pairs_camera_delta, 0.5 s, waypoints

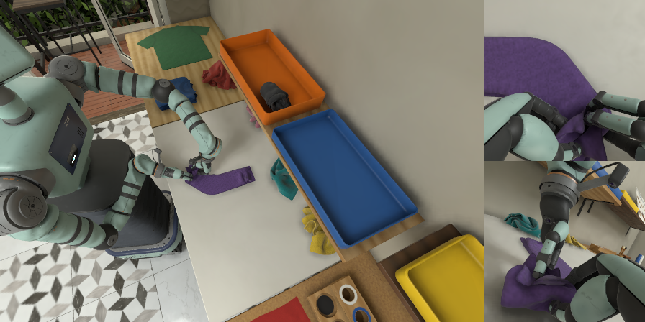R -234 67 1000, 51 24 83, 80 22 -56, 4, tips 14 33 103, 17 49 105, 3 49 104. L -208 36 1002, -77 12 62, -52 -67 -53, 8, tips 13 -30 104, 18 -50 105, 4 -50 105. Base. Camera 1696, 1 -51 -86

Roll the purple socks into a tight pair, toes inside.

R: position x=+0 y=+0 z=+0 grip=-4 thumb thumb_x=-1 thumb_y=+3 thumb_z=-1 index index_x=+0 index_y=-4 index_z=-1 middle middle_x=+0 middle_y=-2 middle_z=+0 | L: position x=+10 y=-6 z=-8 grip=+15 thumb thumb_x=+0 thumb_y=+9 thumb_z=+0 index index_x=+0 index_y=-6 index_z=+0 middle middle_x=+0 middle_y=-6 middle_z=+0 | base forward=+0 left=+0 turn_left=+0.0
